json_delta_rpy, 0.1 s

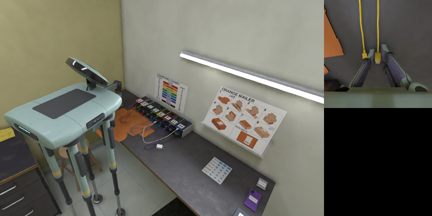R 785 352 778, 0 0 -100, 41 91 0, 15. Base. Camera -475 -756 1808, 77 34 -55, 45 -89 8

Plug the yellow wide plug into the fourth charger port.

{"arm": {"position": {"x": -2.2, "y": -0.7, "z": 5.8}, "grip": 0.07}}
